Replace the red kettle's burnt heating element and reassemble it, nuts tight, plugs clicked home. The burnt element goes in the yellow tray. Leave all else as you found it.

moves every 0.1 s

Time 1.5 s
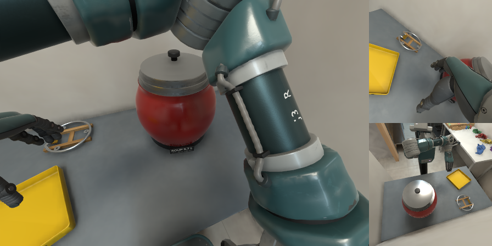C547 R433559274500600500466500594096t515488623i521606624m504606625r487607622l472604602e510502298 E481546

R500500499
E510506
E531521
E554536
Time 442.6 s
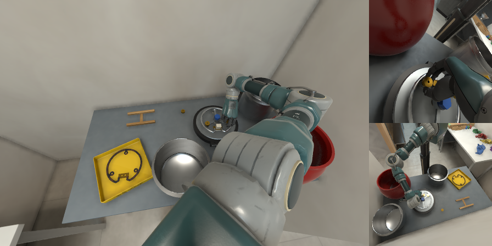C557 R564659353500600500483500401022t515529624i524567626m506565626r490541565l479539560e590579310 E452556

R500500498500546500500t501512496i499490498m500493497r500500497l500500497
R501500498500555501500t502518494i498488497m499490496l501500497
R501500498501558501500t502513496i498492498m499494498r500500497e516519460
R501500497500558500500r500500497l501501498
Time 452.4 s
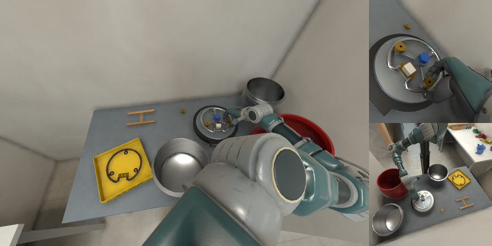C557 R564659352500600500454501589035t515522625i524572626m506571625r490541563l478539557e603590257 E452556

R499500501500459500500r500500502e501497523
R499499501501459501500e487524518
R497498500501456501500r500499501e483530524
R497499500500450501500r500499501
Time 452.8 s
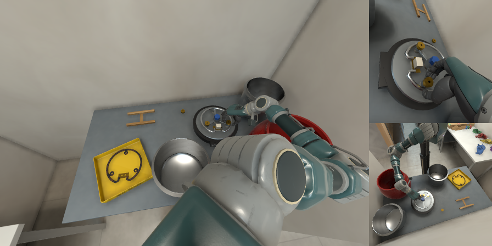C557 R565659353500600500412500548034t515522625i524572626m506571625r490541565l479539559e601594266 E452556

R497499501500445500500
R498499501500442499500
R498499501500442499500
R499499500500442499500
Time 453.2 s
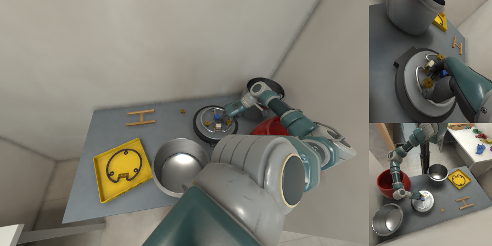C557 R564659353500600501404500472034t515522625i524572626m506571625r490540566l479539559e598591286 E452556

R499499500500442499500e485476556
R499499500500442499500e484471552
R499498500500443499500t500506500i500494500m500495500
R499498500500443499500t500507500i500493500
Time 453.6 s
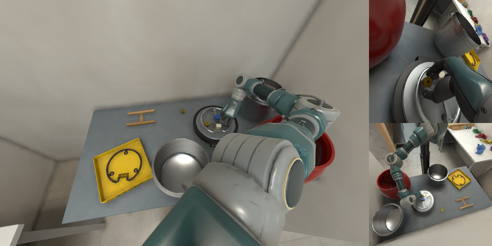C557 R564659353500600500455500411032t515523625i524570626m506570625r490540566l479539559e592581305 E452556

R499499499500451500500t500507500i500493500m500495500
R499499499500473500500t500502499i500497499m500499499
R500499499500496500500t501506498i499494498m500498499r500500499l500500499
R501499500500512500500t501513496i499490497m500495498r500500497l500500498
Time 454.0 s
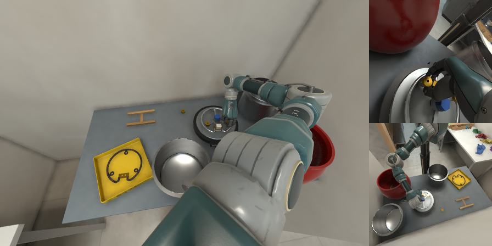C557 R564659353500600500496500400022t515530624i524568626m506565625r490540566l479539559e589577311 E452556

R500500499500525500500t502519493i498487496m499491497l501500497e504506492
R500500498501540500500i498487496r500500497
R500500498501552500500t503515495r500500497l501501497
R501500497500558501500t503511497i498490497m500496498r500500497
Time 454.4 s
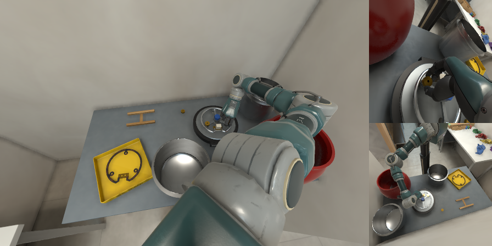C557 R564659353500600500449500414017t514532623i524567625m506563624r490540562l480539556e593582304 E452556

R501500497500558501500t503514496i498489497r500500497l500500498e517519456
R500500497500558500500t504517494m500495498r500500497l500500498
R500500497500558500500t505519494i499488497m500494498l500500498
R500500497500558500500i499489497r500501498l500501498e507524444
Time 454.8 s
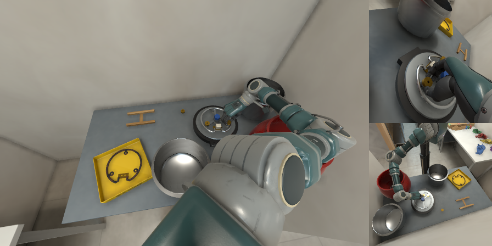C557 R564659353500600500402500479017t513531623i524565625m506562624r491540559l479540553e599589285 E452556

R499501496500558500500e501526442
R499501496500558500500r499501499l500501499e494529442
R499501497500558500500e488530446
R498501497500558500500t507519494r499501499l500501499e476538450
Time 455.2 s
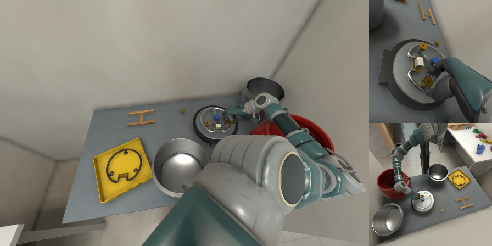C557 R565659353500600499417501556017t512532623i525565625m506563624r490541557l479541552e598600262 E452556

R497501497501558500500e467541457
R497501498501558500500e458544467
R497501498500557500500t508519494i497488497r500502499
R496501499500556500500
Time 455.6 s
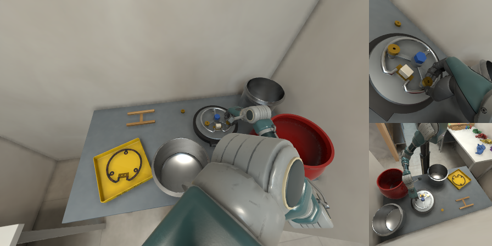C557 R565659353500600500483500599017t513532623i524566626m506563624r490542556l478541551e582617248 E452556

R496501500500556499500e448538503
R495501500500557499500e464525516
R496501501500558499500e471519526
R497501502500558499500e463521536
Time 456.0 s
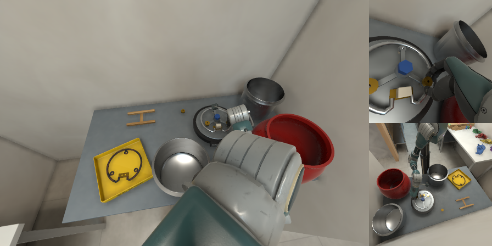C557 R565659352499600500559500581017t514532624i524566626m506562624r490543556l478541551e566628253 E452556

R497500502500551499500
R496500501500531499500
R497500501
hold
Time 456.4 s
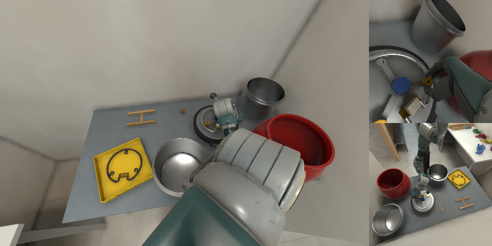C557 R565659352500600501589500545017t514532624i523566626m506562624r490543556l478541551e555634261 E452556

hold
Rt504513496i499492498m500496499
R498500500499497500500t501503500i500498500m500499500
R498500500500489500500t500499500i500501500m500501500
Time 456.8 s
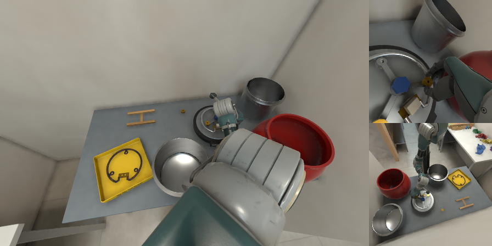C557 R565658352500600500588500547019t514531624i524567626m505563625r490543556l478541551e555634261 E452556

R499501500500479500500t500499500i500501500m500501500
R499501500500464500500t500498500i500502500m500502500e538483477
R500500500500451500500t500498500i500502500m500503500
R500499499501443500500t500493500i500505499m500507500r500499502l500499501
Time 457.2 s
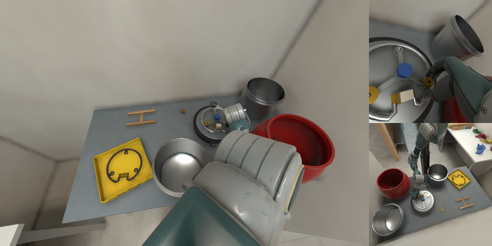C557 R565659352500600499551501586025t514528624i524570626m505566625r490543556l478541551e568627253 E452556

R500499499501442500500t501493500i500503499m501508500r500500504l501497503e565450484
R500499500501443500500t501495500m501505500r500499505l500498505
R500499500500445501500m501501501r500497505
R499500500500449501500i500499500r500497504l500500502
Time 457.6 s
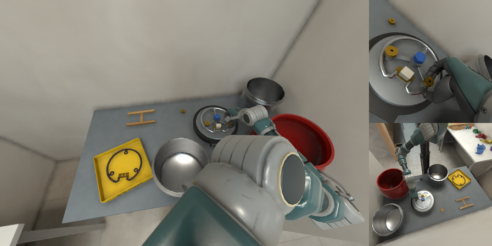C557 R565659352500600499475501597035t515522624i524572625m506572625r490540562l478539556e594605251 E452556

R499500500501453500500r500498503l501500502e536445530
R499500501501456500500r500500502e518469529
R499499501500457500500r500500502l501500502e499502524
R498498501500457501500l500500502e485526522
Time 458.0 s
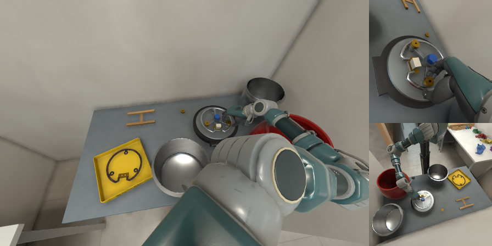C557 R565659352501600500423501564035t515522624i524571625m507572626r490540565l479539558e603592261 E452556

R497498500500453501500r500501501e485523531
R497499500500447500500l500500501
R498500501500443500500
R499499501500442500500
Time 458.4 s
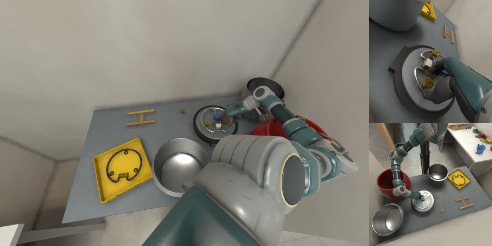C557 R564659352500600500400500496035t515522624i524571625m507572626r490540566l479539559e599595276 E452556

R498499501500442500500
R498499500500442499500e489475557
R498499500500443499500
R499499500500443499500m500499500e484475548
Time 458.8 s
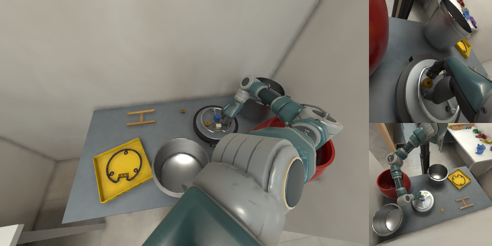C557 R564659352499600500434500425035t515522624i524571625m507572626r490541566l479539559e595587297 E452556

R499499500500443499500t500505500i500495500m500494500
R499498500500443499500
R499498499500457500500i500495500m500494500
R500498499500480500500t500504500m500495500
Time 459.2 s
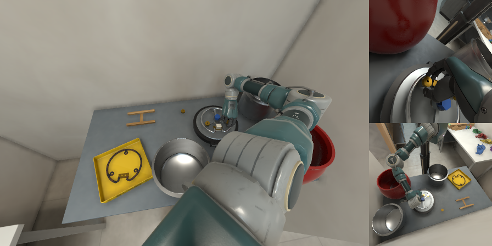C557 R563659353500600500497500400025t515527624i524568626m507565626r490541566l479539559e590579310 E452556

R501500498500502500500t500504500i500499500
R501500499500515500500t500504500m500499499e501503497
R500500499500529500500t500502499i500496499m500497499
R500500498501544500500t501509497i499492498m499494497r500500498l500501499
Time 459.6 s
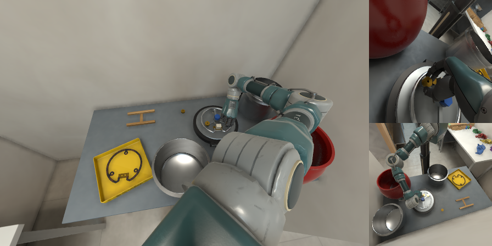C557 R564659353500600500470500405021t514530624i524567626m507564625r490541566l479539559e590580308 E452556

R501500497501554500500t502516495i498489497m499489496r500500497l501500497
R502500497500558501500m499491496l501501497e515521461
R501500497500558501500t504518495m500492497r500500497
R501500497500557500500t505519494i499491498m500492497r500500497l501501498
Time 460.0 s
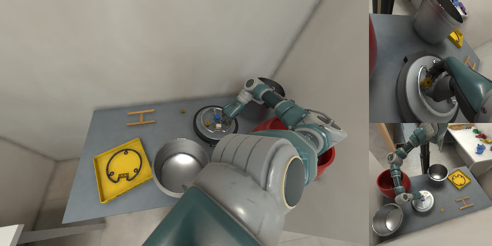C557 R564659353500600500410500456018t513530624i523564625m506561625r490541562l479540556e596588293 E452556

R501500496500557500500l500500498e512517448
R500501496500557500500r500500497l500500498e509514446
R500501495500558500500e500523443
R500501495500558500500i499491497r500501497l500501498e493526444
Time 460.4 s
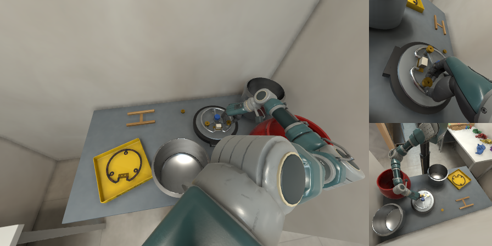C557 R565659353500600500406500535018t513531624i524565626m506562625r490540559l479540553e599595271 E452556

R499501495500557500500e487528448
R498501495500555500500e479532454
R498501496500555500500t506517494i498490497m500490496r499501499l500501499e470536461
R497501496500555500500e461540470
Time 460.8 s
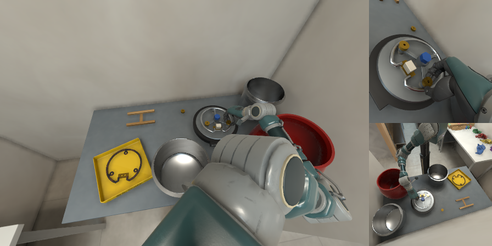C557 R565659352500600500458500591017t514532623i524566626m506562625r490542557l478542552e591608252 E452556

R496501497500555500500e451545481
R496501497500555500500r500501499l500500499e444546492
R495501498499555499500e451536505
R495501499499556499500e466524518
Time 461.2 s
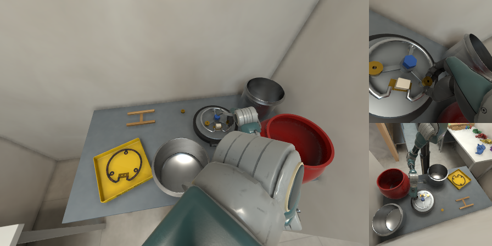C557 R565659352499600500534500594017t515532623i524566626m506562625r490543556l478542551e572625248 E452556

R495501500499557499500e473518528
R496500500500558499500e463521537
R496499500499549499500e459520536
R496499500499529499500
